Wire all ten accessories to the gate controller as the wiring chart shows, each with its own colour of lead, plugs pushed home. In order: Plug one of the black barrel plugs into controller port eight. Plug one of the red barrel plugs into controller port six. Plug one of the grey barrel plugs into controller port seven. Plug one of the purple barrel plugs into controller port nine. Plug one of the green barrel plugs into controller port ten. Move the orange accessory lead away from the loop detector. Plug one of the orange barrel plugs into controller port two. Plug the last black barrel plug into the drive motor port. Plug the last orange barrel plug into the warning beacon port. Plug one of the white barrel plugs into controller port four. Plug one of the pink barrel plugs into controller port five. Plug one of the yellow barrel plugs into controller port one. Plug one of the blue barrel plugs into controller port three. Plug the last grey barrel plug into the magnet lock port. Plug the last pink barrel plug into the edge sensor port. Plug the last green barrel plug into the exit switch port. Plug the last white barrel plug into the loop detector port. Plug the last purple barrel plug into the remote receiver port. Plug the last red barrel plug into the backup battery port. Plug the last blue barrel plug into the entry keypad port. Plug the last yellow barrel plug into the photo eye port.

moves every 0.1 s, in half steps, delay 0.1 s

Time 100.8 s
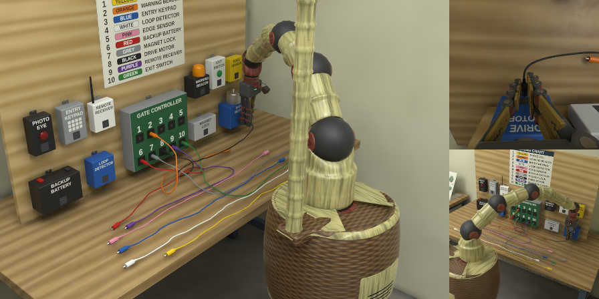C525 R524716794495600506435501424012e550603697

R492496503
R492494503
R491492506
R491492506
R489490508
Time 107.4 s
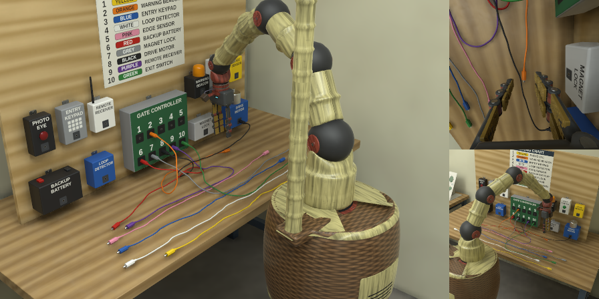C525 R498709754504600506434499575044e536581672

hold
hold
R504496499
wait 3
R494506499500502500479
R488514498500506500500
R481524495500506500500
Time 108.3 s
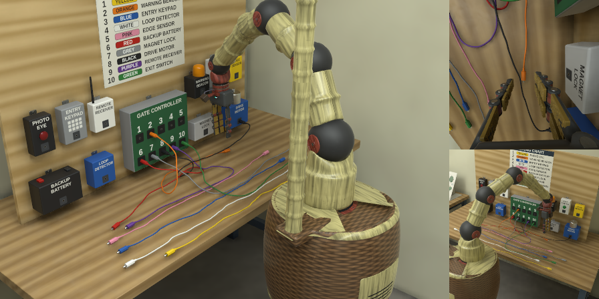C525 R497710754504600506435499576044e536582673

R479528495500506500500
R483530495500506500500
R487530494500504500500
R493530495
R500528498
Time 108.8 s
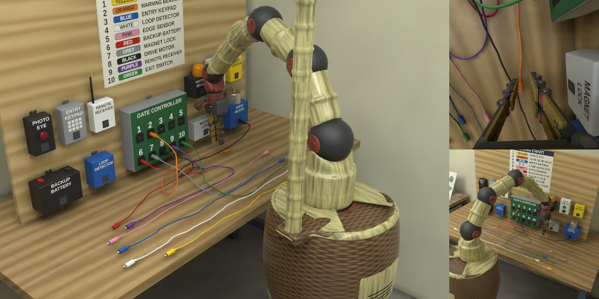C525 R492719753505600505438500579023e531587675

R506524499
R510518500
R514512502
R519508503
R520506501
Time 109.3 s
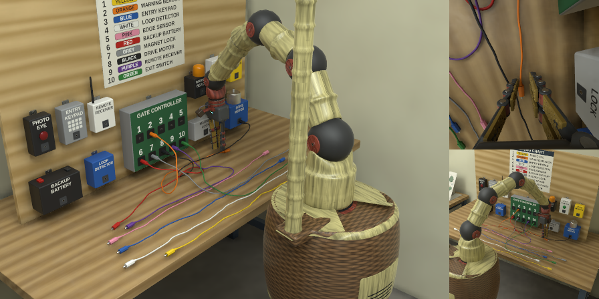C525 R494725753505600505438499579023e531591677

R520504499
R516506499
R510510500
R504510501
R502508502
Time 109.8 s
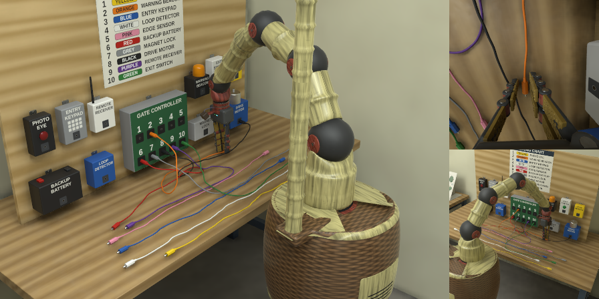C525 R498728754505600505438499579023e533591678

hold
R502500498
R502498498
hold
R502498498500502500500
hold
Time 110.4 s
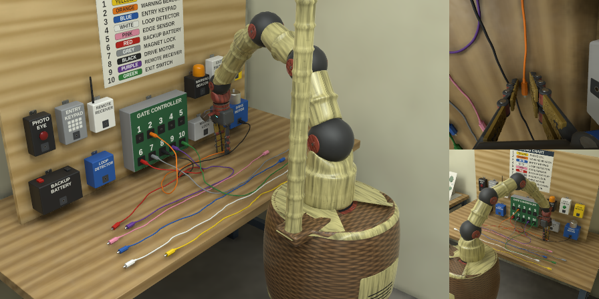C525 R498729754505600505439499579023e532592679

hold
R502498498500500500477
hold
hold
hold
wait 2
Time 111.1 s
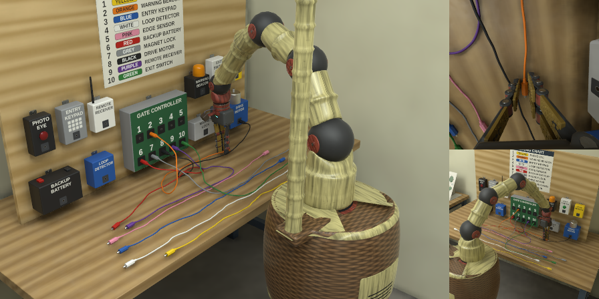C525 R498730754505600505439499579014e532592679

hold
hold
R502492500500498500500
R502472500500492500500
R502450502500484500500
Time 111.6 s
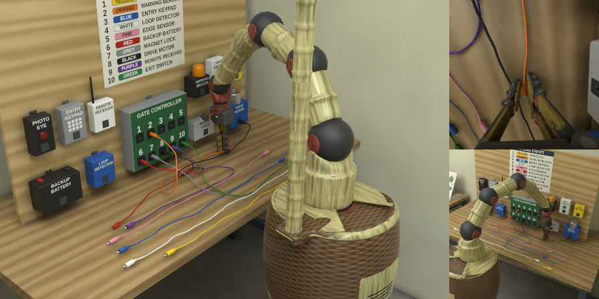C525 R499729754505600505438499578012e532592679

R500444500500474500500
R500448498500466500500
R500452498500462500500
R500452498500462500500
R500452498500462500500
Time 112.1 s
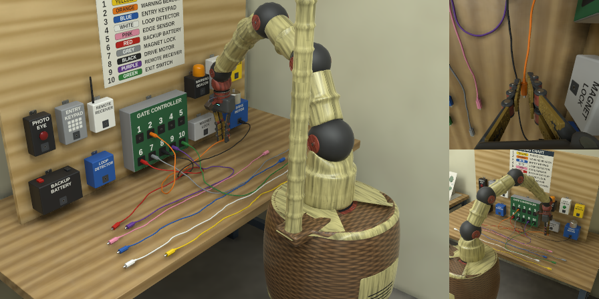C525 R498715754503600507418499558012e535584674

R500450500500462500500
R500452498500464500500
R499452496500464500500
R499452496500462500500
R498452498500462500500
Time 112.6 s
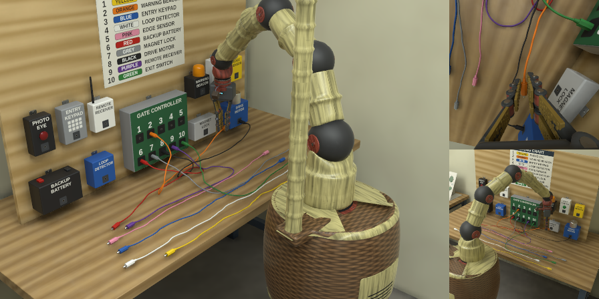C525 R498703754501600508403499525012e538578670

R498452498498464500500
R499452496500464500500
R498450498500462500500
R497452494500462500500
R497454496500462500500
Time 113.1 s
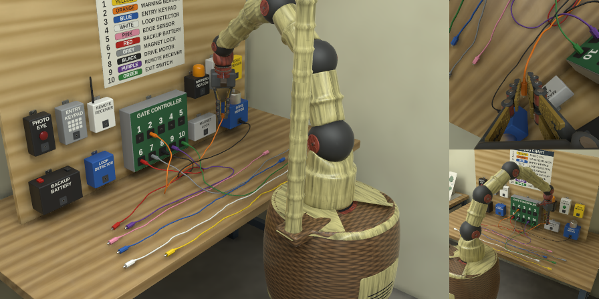C525 R497691753498600508401499490012e540572665

R497452496500462500500
R497452494500464500500
R495454493500464500500
R492454491500462498500
R490452489500462498500
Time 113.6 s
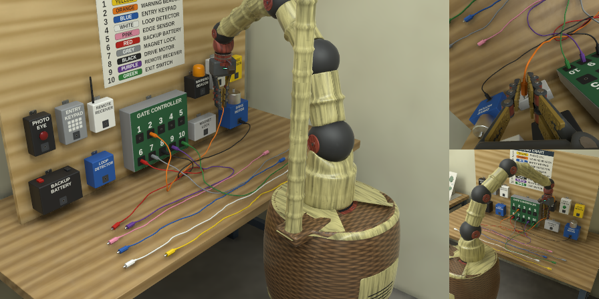C525 R496679752496600507410500455012e543567661

R489454492500464500500
R489456494498464500500
R482462503498466500500
R476472512500472500500
R473490519500482500500
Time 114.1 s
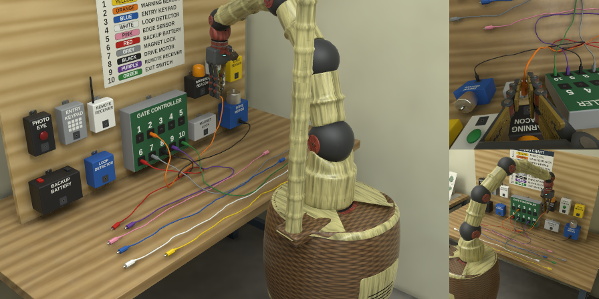C525 R491668752495600505430500428012e543565659

R473502519500490500500
R484504511
R496498503
R504494497502500502500
hold
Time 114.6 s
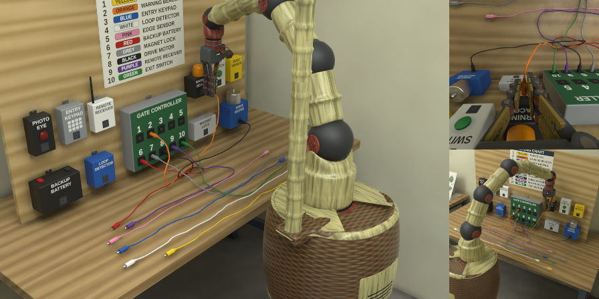C525 R487668755495600505435500424012e539568663

hold
hold
R498498502
R495496505
R493494505
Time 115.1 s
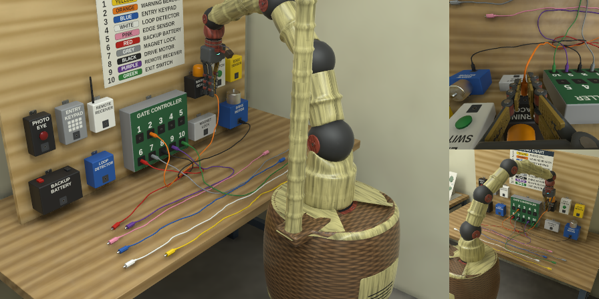C525 R486668756494600505435500424012e539568663

R495496505
R494496503
R494496503
R495494505
R493492509
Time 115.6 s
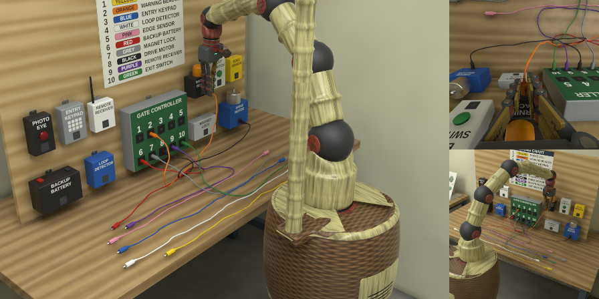C525 R484668757495600505435500424012e538570665

R491492510
R490492512
R490492512
R488492514
hold
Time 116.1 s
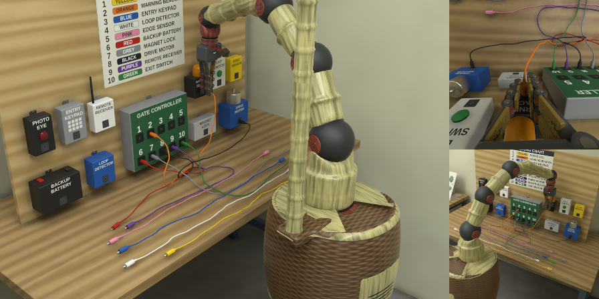C525 R483668758495600504436500424012e536572667

R495492507
R497494505
R500494502
R504496499
R506496497
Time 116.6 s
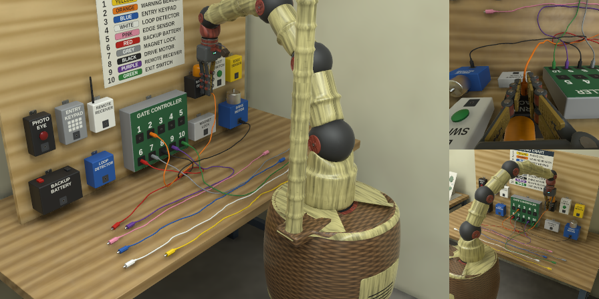C525 R483668758495600505436500424012e536572667

R508496497
hold
hold
R504496497500500500500
hold
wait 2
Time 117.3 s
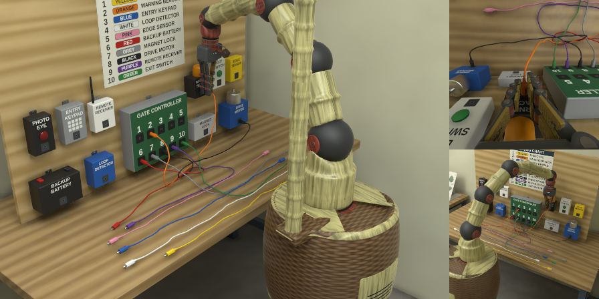C525 R483668758494600506436500424012e537570665

R504496497500500500511
hold
hold
hold
hold
hold
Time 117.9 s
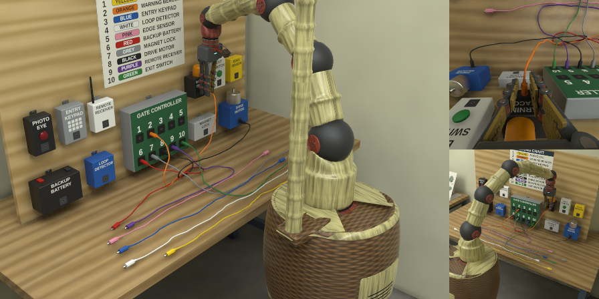C525 R484668758494600506436500424023e538570665

R507492495500502500500
R523480482500506500500
R540472469500514500500
R554478461500524500500
R560492460500532500500
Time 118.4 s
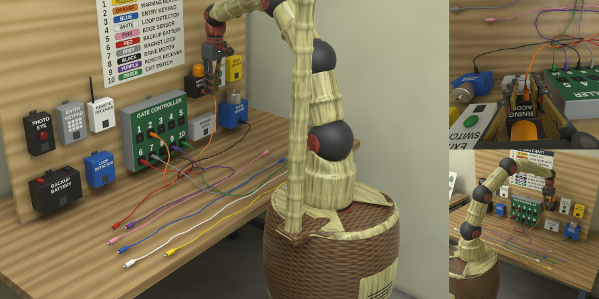C525 R489665753494600506430500429023e541566661

R561506464500534500500
R560518468498536498500
R558524472498536498500
R556528471500534500500
R558528470500534500500
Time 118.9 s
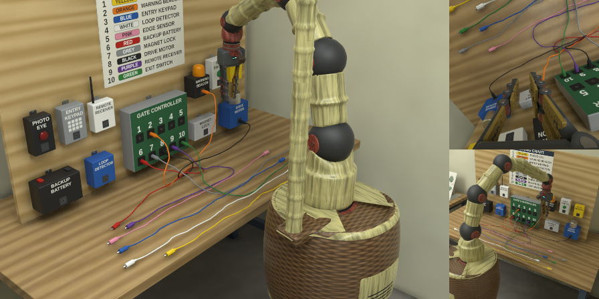C525 R505669744496600507410500455023e549560652

R558528470500536498500
R556530472500536498500
R556532472500536500500
R556530471500536500500
R556528471500536500500
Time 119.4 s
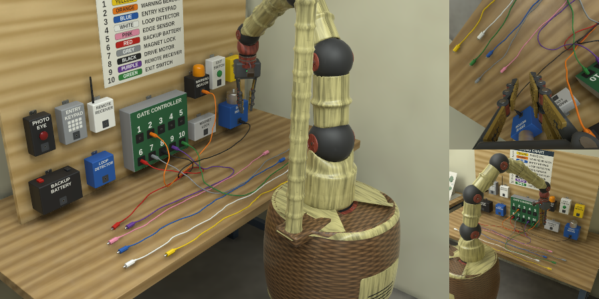C525 R520678737498600508401499488023e555557647

R556528471500534500500
R556532471498534498521
R556532472498536498500
R554530473500536500500
R556530471500536500500
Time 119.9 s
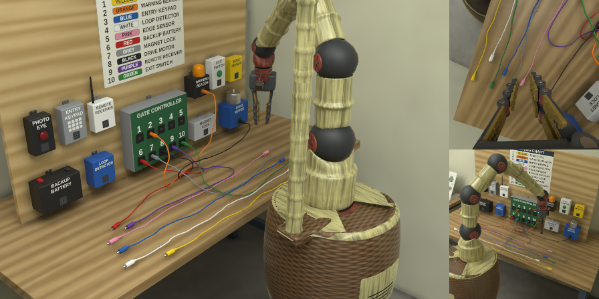C525 R535688729501600508402499522026e560556644

R556528471500536500500
R556530471500536498500
R554530471500534498500
R552534471500534500500
R552536473500534500500
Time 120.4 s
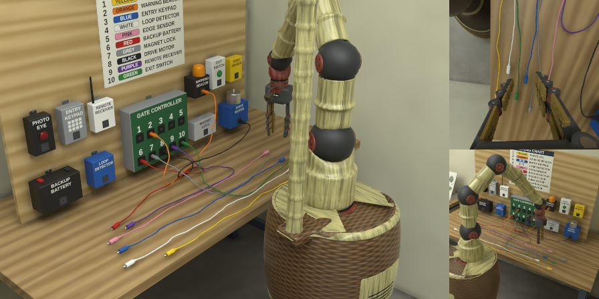C525 R550697722503600507415499553044e564556642

R550538473500528498500
R544542474500520498500
R530538483500512500500
R515530491
R505514495
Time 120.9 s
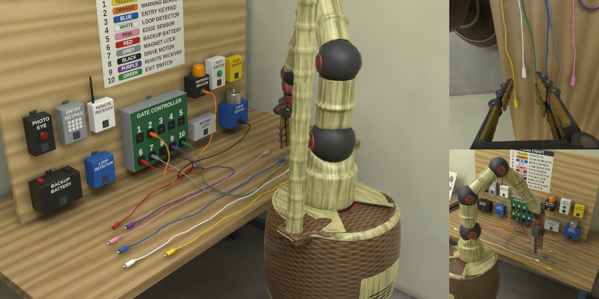C525 R561708716504600506428499569044e567559645

hold
hold
hold
hold
R498520498500498500479
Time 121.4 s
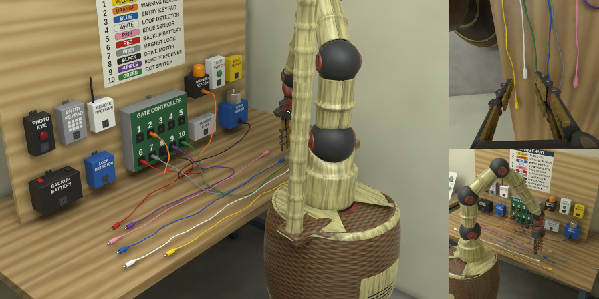C525 R561709716504600506427499569044e568560646

R498542498
R497558496500498500500
R496562499502498500500
R497556496
R499544496
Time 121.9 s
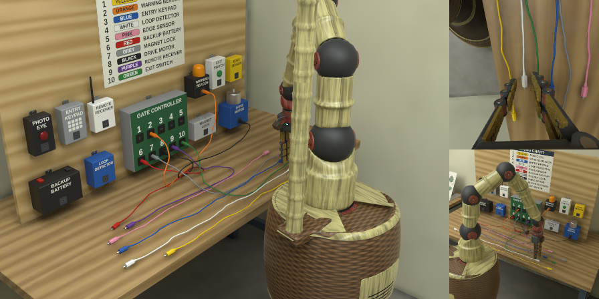C525 R561723716504600505426499568027e566566654

R502528498
R501518496
R500506498
hold
R500498498
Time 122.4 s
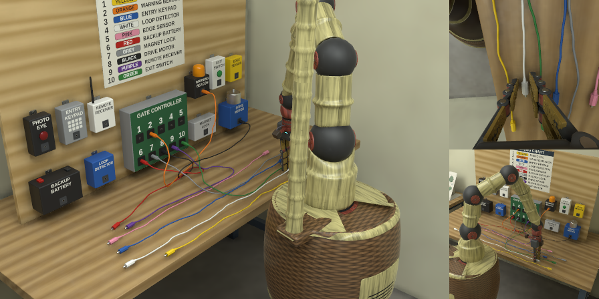C525 R561730716504600506426499568023e565570659

hold
hold
hold
R500496498500500500477
hold
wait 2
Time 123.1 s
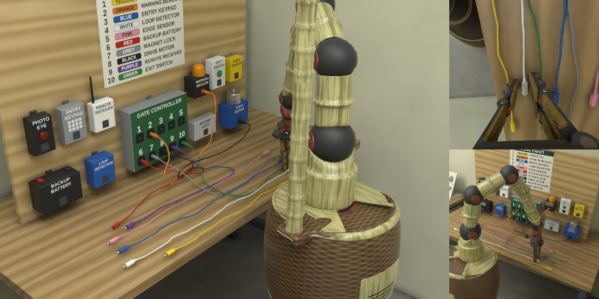C525 R561730716504600506426499567023e565570659

hold
hold
hold
hold
hold
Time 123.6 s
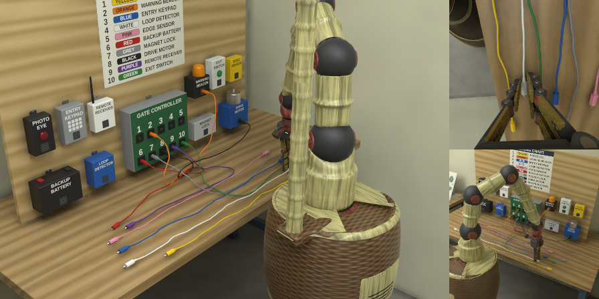C525 R561729716504600506426499567013e565570659

hold
R498492498
R494470499500496500500
R486446498500490500500
R467434495500480500500
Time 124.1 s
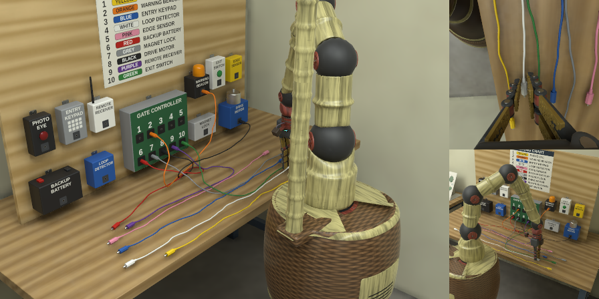C525 R560726716504600506425499566012e565569658

R450436492500470500500
R436444494500466500500
R430456491498464500500
R427464490498464500500
R427468486500464502500
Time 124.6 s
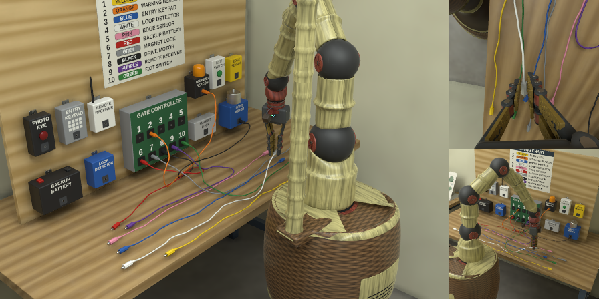C525 R544711715503600507409500541012e561561647

R426468484500464502500
R426466482498464502500
R426466482498464502500
R428468483500464502500
R427468486500464502500
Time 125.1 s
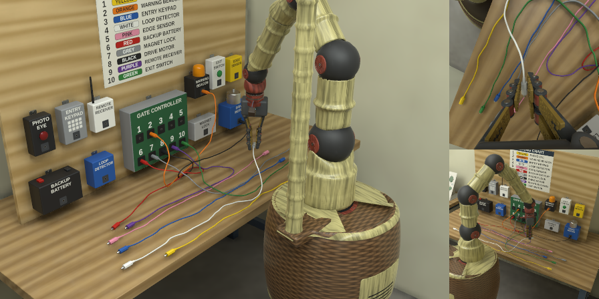C525 R524703711500600508400500509012e555558641

R425470486498464500500
R425472490498464500500
R424472496498462502500
R425472500500462502500
R424474504500464502500
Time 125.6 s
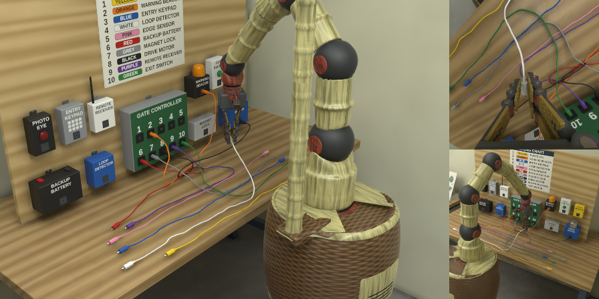C525 R503695708498600507403500474012e549557638

R424476508500464502500
R425478512500464502500
R425480514498464500500
R426482520500466500500
R425486525500466502500
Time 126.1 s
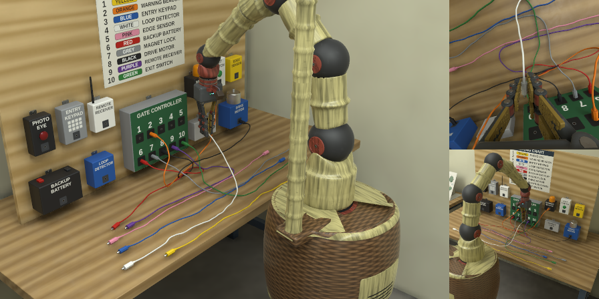C525 R481690712496600506418500443012e540560641

R425488526500466502500
R430494528500472502500
R436498531500480502500
R450504529500488502500
R467506522
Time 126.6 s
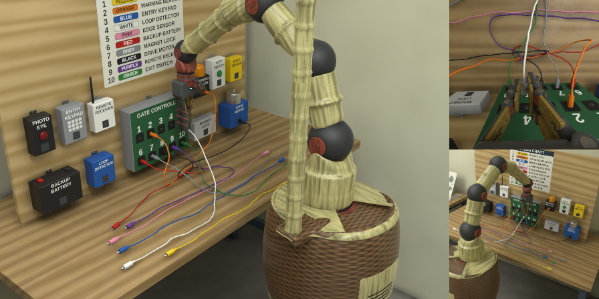C525 R461689720495600504435500424012e529567649

R486502510
hold
hold
hold
R502498502
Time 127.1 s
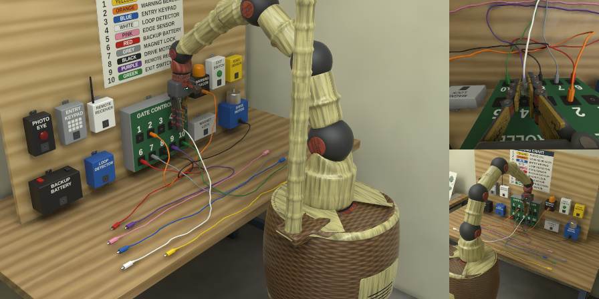C525 R458690722494600505435500424012e526570651

hold
R502498502
R504498501
R504496501
hold
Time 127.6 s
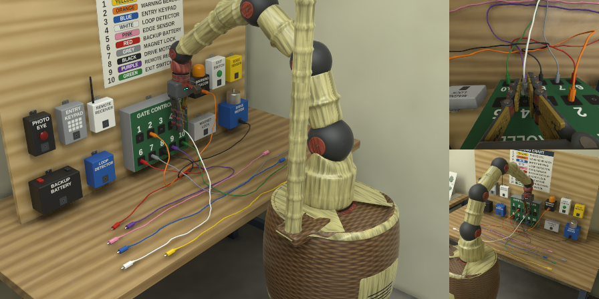C525 R458690722494600505435500424012e526570652

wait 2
R500498502
R497498505
R495496505
R495496505
R497496505
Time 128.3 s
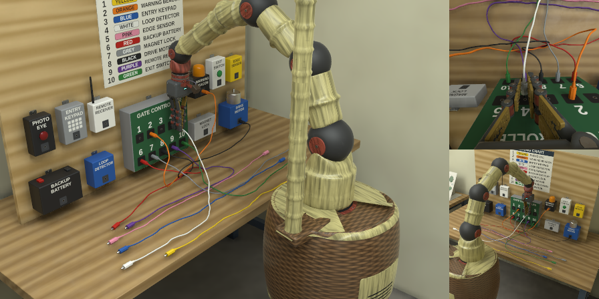C525 R457690723494600505435500424012e525571653

R497494505
R495494507
R493494509
R493494509
R494494511
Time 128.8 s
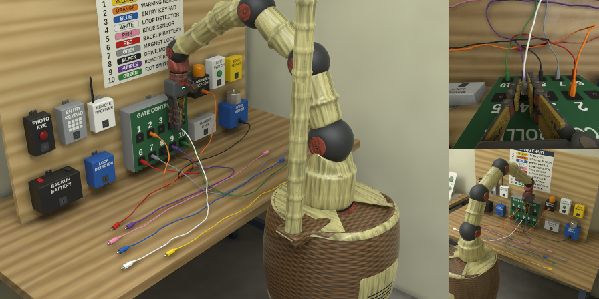C525 R456690725495600504435500424012e523572654

R492494511503500504500
R490494514
R490494514
hold
R499494504
